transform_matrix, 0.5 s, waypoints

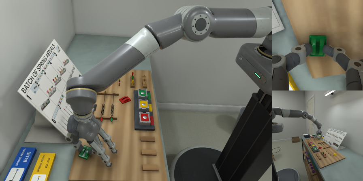R 782 170 41, 2 -1 -100, -94 34 -3, 21, tips 0 -23 176, 30 104 172, 0 21 178, -30 104 172. Base. Camera 686 673 708, -12 -79 -60, -99 9 8
matrix: -0.342 -0.939 0.023 0.782 -0.940 0.342 -0.013 0.170 0.004 -0.026 -1.000 0.041; gripper: 0.021; thumb: 0.000 -0.023 0.176; index: 0.030 0.104 0.172; middle: 0.000 0.021 0.178; ring: -0.030 0.104 0.172
base: 0.000 0.000 0.000

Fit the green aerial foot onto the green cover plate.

matrix: -0.622 -0.783 0.025 0.768 -0.783 0.622 -0.012 0.152 -0.006 -0.027 -1.000 0.085; gripper: 0.006; thumb: 0.000 -0.019 0.175; index: 0.030 0.101 0.173; middle: 0.000 0.014 0.176; ring: -0.030 0.101 0.173
base: 0.000 0.000 0.001
